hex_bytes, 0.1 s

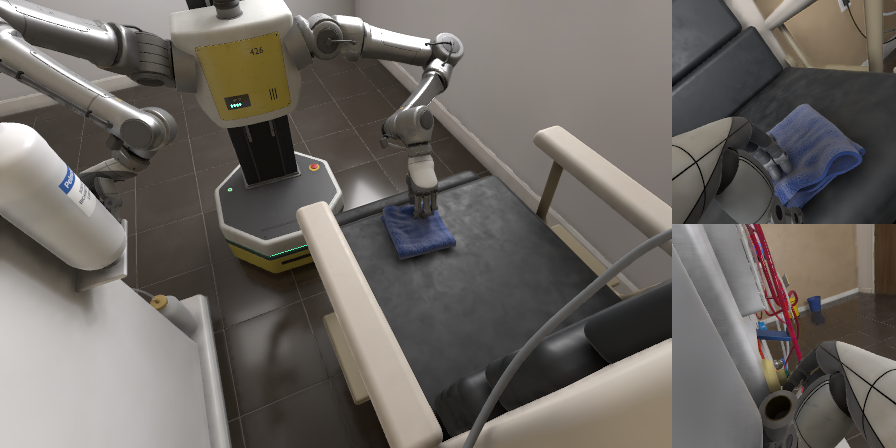R -506 498 392, -12 64 -76, -99 0 15, 39, tips 12 12 134, 16 89 135, 6 47 81, -11 43 71. L 192 729 613, 2 100 -9, -19 9 98, 39, tips 14 -23 134, 25 -78 135, 6 -78 135, -11 -79 131. Camera 1299, -4 79 61, 100 5 0

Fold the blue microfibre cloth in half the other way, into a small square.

8008008008008008009EA8008008008008008008008008008008008008007EE805800800800A388027E980080481580280081D7F97FF81A7F8
